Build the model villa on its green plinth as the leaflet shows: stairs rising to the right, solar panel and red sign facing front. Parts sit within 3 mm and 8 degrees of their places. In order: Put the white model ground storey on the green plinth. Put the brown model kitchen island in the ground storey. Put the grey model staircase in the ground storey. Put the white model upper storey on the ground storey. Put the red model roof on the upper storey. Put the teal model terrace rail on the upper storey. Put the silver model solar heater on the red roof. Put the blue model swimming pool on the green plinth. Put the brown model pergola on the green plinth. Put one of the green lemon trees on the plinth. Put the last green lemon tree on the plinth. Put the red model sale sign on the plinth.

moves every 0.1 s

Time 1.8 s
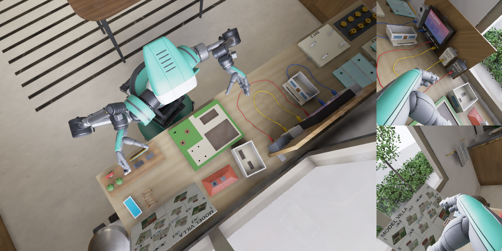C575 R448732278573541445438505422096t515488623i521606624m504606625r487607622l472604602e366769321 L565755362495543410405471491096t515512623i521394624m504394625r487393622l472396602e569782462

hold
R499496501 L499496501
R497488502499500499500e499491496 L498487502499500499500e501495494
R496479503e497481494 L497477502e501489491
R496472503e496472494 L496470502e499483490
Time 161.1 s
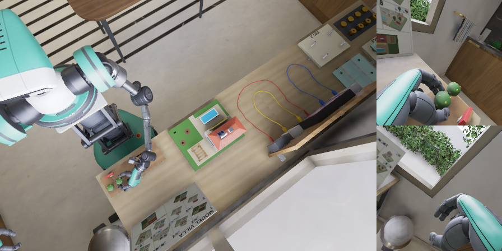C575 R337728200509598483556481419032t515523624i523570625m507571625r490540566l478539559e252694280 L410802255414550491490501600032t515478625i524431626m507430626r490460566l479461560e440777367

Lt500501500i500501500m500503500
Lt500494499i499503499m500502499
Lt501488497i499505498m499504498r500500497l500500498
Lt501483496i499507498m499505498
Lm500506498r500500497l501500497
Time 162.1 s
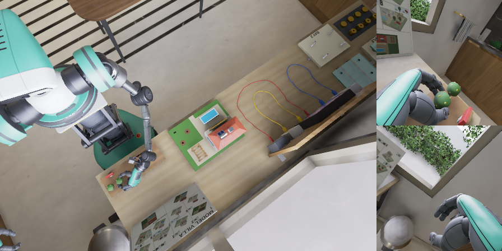C575 R337728200509598483556481419032t515523624i523570625m507571625r490540566l478539559e252694280 L410802255414550491490501600029t515477624i524433625m506432625r490460560l479461555e440777367

L501493501
L502486502500499500500r500499498l500499498
L510482508500495500500
L519482516500490500500r500499498l500499498
L529484524500486500500
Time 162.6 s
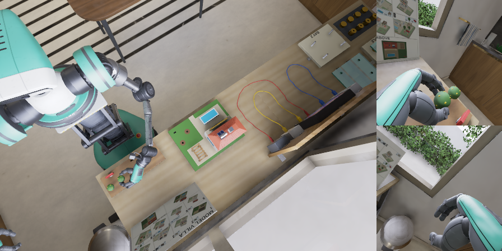C575 R337728199509598483556481419032t515523624i523570625m507571625r490540566l478539559e252694280 L416795259415550483481501598029t515477624i524433625m506432625r490459557l478459552e442776373

L536487528500483500500
L539490531500481501500r499498499l500499499
L540491531500481501500
L540492531500481500500
L541493531500481500500
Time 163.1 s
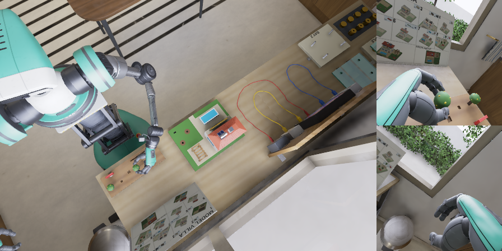C575 R337728200509598483556481419032t515523624i523570625m507571625r490540566l478539559e252694280 L437790273426550456449501586029t515477624i524433625m506432625r490457555l478458551e444771396

L541495532500481501500
L541496532500481501500
L540497532501481500500
L540497532501481500500
L540498532500481500500
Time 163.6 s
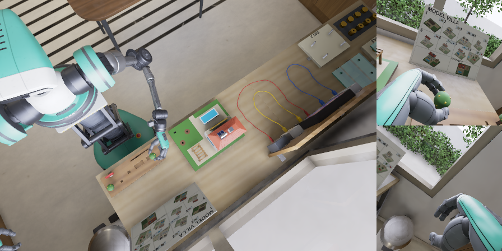C575 R337728200509598483556481419032t515523624i523570625m507571625r490540566l478539559e252694280 L458788289444550434423500564029t515477624i524433625m506432625r490457555l478458551e439763415

L539499532500481501500
L538500533501481501500
L538501533501481500500
L537502533501480500500
L536503533500480500500
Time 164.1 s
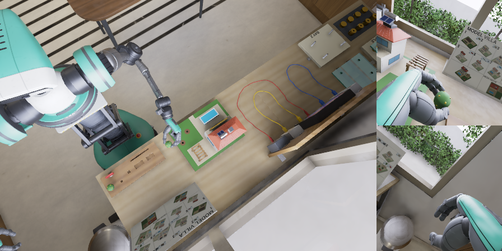C575 R337728200509598483556481419032t515523624i523570625m507571625r490540566l478539559e252694280 L479788305469551419406499535029t515477624i524433625m506432625r490457555l478458551e426763423

L535503533500480500500
L534504533501481500500
L532505533501481501500
L531506532501481500500
L527508528501483500500
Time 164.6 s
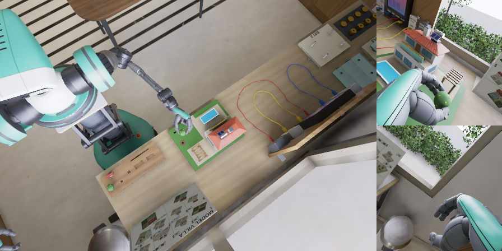C575 R337728200509598483556481419032t515523624i523570625m507571625r490540566l478539559e252694280 L497790321497551414400499503029t515477624i524433625m506432625r490457555l478458551e411769420

L521510522501486500500
L513513513500491500500
L505515505
L501512501
L500506500500499500500
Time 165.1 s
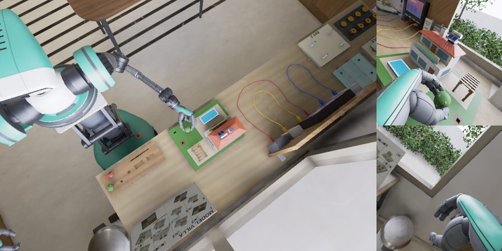C575 R337728200509598483556481419032t515523624i523570625m507571625r490540566l478539559e252694280 L502795326506551414400499492029t515477624i524433625m506432625r490457555l478458551e406772416

hold
hold
hold
L500501500501500500500
L499503500
L499504500501500500500
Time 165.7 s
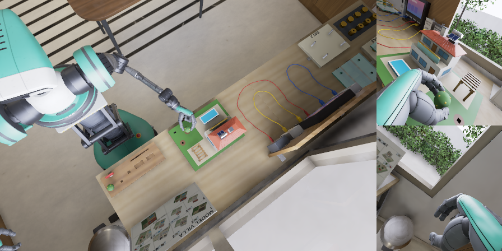C575 R337728200509598483556481419032t515523624i523570625m507571625r490540566l478539559e252694280 L502796326507552415400499491029t515477624i524433625m506432625r490457555l478458550e405773415

L500505500
L500504500
L500504500
L500504500
L500504500
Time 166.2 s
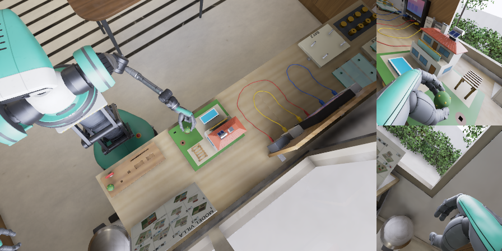C575 R337728200509598483556481419032t515523624i523570625m507571625r490540566l478539559e252694280 L502798326507552415400499491029t515477624i524433625m506432625r490457555l478458551e405773415

L500504500
L500504500
hold
L500501500
hold
hold
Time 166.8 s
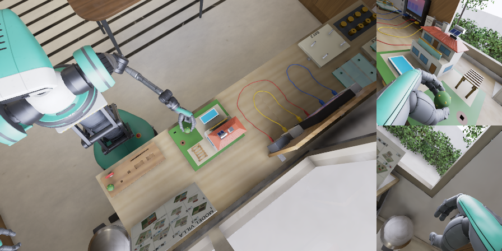C575 R336728200509598483556481419032t515523624i523570625m507571625r490540566l478539559e252694280 L502800326507552415400499491029t516477624i524433625m506432625r490457555l478458551e405773414

Lt500491498i499505499m500504499
Lt500498500i500501500m500501500
Lt500501500i500499500m500499500
Lt500501500i500498500m500498500
Lt500502500i500498500m500498500
Lt500502500i500497500m500497500
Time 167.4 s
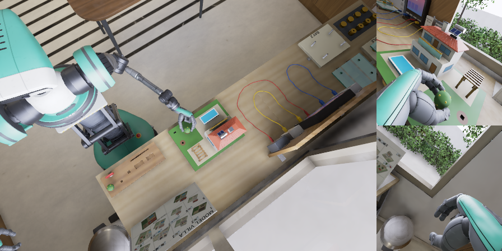C575 R337728200509598483556481419032t515523624i523570625m507571625r490540566l478539559e252694280 L502800326507552415400499491034t516479625i524430626m506430626r490457555l478458551e405773415

Lt500506500i500493500m500493500r500502502l501501502
Lt499503500r500501503l500501503
Lr500502507l501502506
Li499499500r500500505l500501504
L500497500r500501503
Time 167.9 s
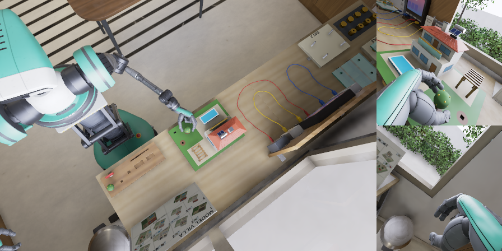C575 R337728200509598483556481419032t515523624i523570625m507571625r490540566l478539559e252694280 L502800326507552415400499491044t515483625i524424626m506423626r490459562l478460556e405773414

L500492500r500500502l500500502
L500486500r500500502
L500479500r500500502
L500475500r500500502l501500501
L500477500l501500501
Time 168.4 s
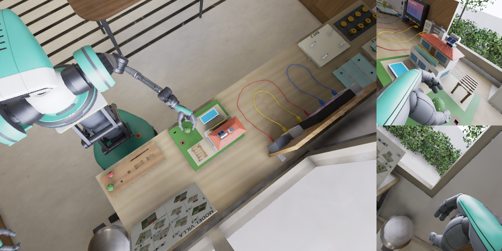C575 R337728200509598483556481419032t515523624i523570625m507571625r490540566l478539559e252694280 L501791326507552415400499491044t515483625i523424626m506423626r490459565l478460558e405773414

L501483500
L500491500r500501501l500501501
hold
hold
hold
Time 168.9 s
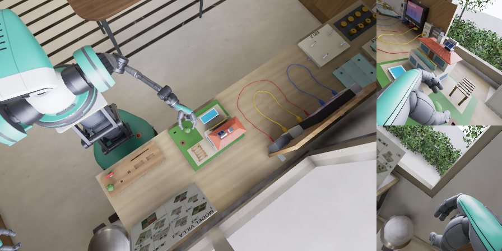C575 R337728200509598483556481419032t515523624i523570625m507571625r490540566l478539559e252694280 L501788326507552415400499491044t515483625i523424626m506423626r490460566l478461559e405773415

hold
hold
L500499499500501500500
L498495493500504501500t500503500i500497500m500497500
L495490485500507501500
L490487475500511500500
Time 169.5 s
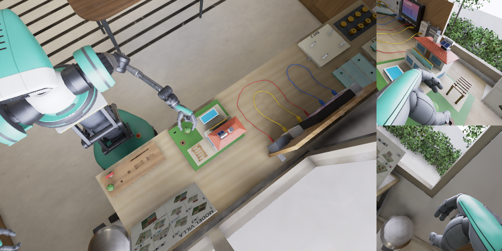C575 R337728200509598483556481419032t515523624i523570625m507571625r490540566l478539559e252694280 L500786323502552415400498497048t515485625i523422626m506421626r490460566l478461559e409772416

L486487468500514500500
L480490464499517500500
L475494462499518500500
L469499462499518500500e527493502
L464503463499518501500e524494500
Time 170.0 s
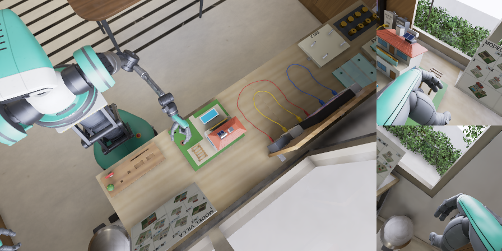C575 R337728200509598483556481419032t515523624i523570625m507571625r490540566l478539559e252694280 L488782305478552417403499525049t515485625i523421626m506420626r490460566l478461559e422769417

L460506466499518501500
L458507468499516500500
L456509470499515500500
L455509471499514500500
L455509472500514500500
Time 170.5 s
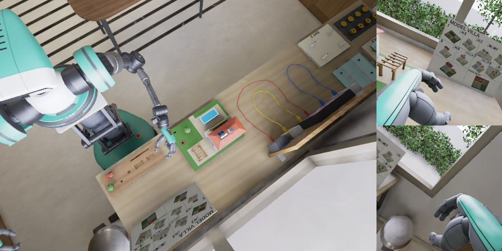C575 R337728200509598483556481419032t515523624i523570625m507571625r490540566l478539559e252694280 L465786289455551426414499551049t515485625i523421626m506420626r490460566l478461559e429770413

L455508472500513500500
L455507472499512500500
L455507472499511500500
L454506471499511500500
L455505470500511500500
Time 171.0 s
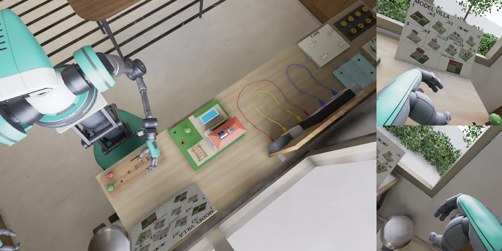C575 R337728200509598483556481419032t515523624i523570625m507571625r490540566l478539559e252694280 L441790275441550437427500568049t515485625i523421626m506420626r490460566l478461559e430775404

L455504470500510500500
L455503470499509500500
L455502470499508500500
L456500470500507500500
L459498473500506500500
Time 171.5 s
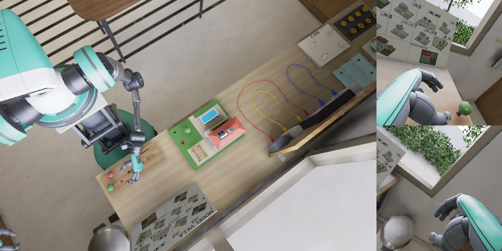C575 R337728200509598483556481419032t515523624i523570625m507571625r490540566l478539559e252694280 L418791260432550446438500579049t515485625i523421626m506420626r490460566l478461559e425781388

L463496477500504500500
L472496484500502500500
L481496489500501500500
L490498495
hold
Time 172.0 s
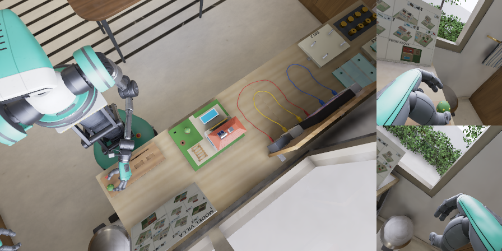C575 R336728200509598483556481419032t515523624i523570625m507571625r490540566l478539559e252694280 L405790252429550449442500581049t515485625i523421626m506420626r490460566l478461559e419784380

hold
hold
L498508497
L494517494
L490523491e501500495
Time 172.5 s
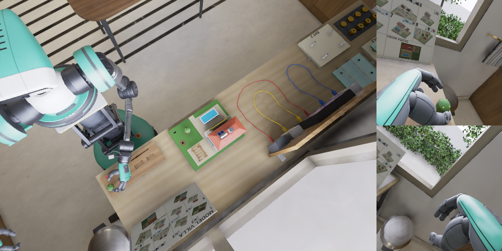C575 R337728200509598483556481419032t515523624i523570625m507571625r490540566l478539559e252694280 L403794250429549450442500581049t515485625i523421626m506420626r490460566l478461559e418784379

L490523491e506500495
L492520493e505500496
L494515495
L496508497
hold
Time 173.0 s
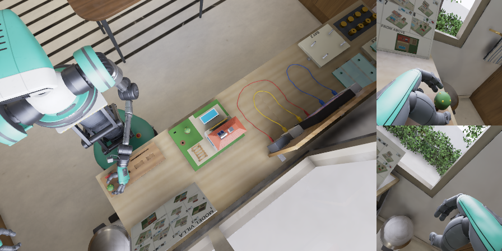C575 R337728200509598483556481419032t515523624i523570625m507571625r490540566l478539559e252694280 L399802247429549449442500581049t515485625i523421626m506420626r490460566l478461559e419784377

hold
Lt500496500i500503500m500503500
Lt500494500i500505500m500505500
Li500506500m500505500
Lt500495500i500506500m500506500
Lt500496500i500506500m500506500
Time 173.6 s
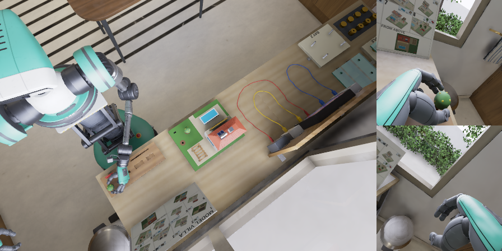C575 R337728200509598483556481419032t515523624i523570625m507571625r490540566l478539559e252694280 L399802247429549449442500581037t515480625i523427626m506426626r490460566l478461559e419784377

Lt500496500i500506500m500506500
Lt500496500i500506500m500506500
Lt500499500i500502500m500501500
Lt501493499i500503499m500502499
Lt501487497i499505498m500504498r500500497l501499498
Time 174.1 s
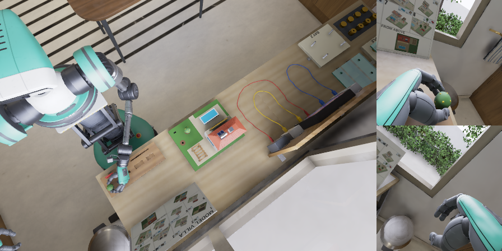C575 R337728200509598483556481419032t515523624i523570625m507571625r490540566l478539559e252694280 L399802247429549449442500581031t515478625i524432626m506431626r490460566l478461559e419784377

Lt501484496i499507498m500507497
Lr500500497l501499497
Lt501485496i499509498m500508497r500500497
Ll501500498
Lm499507498r500500497l500500498
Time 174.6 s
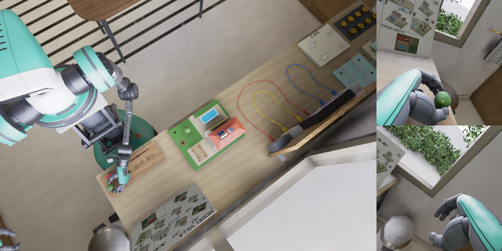C575 R337728200509598483556481419032t515523624i523570625m507571625r490540566l478539559e252694280 L399802247429549449442500581029t515477624i524433625m507432625r490460561l479460556e419784377

L500498501
L501492501t502484496i499508498r500499497l500500498
L503485502
L512481507r500499498l500499498
L523482513
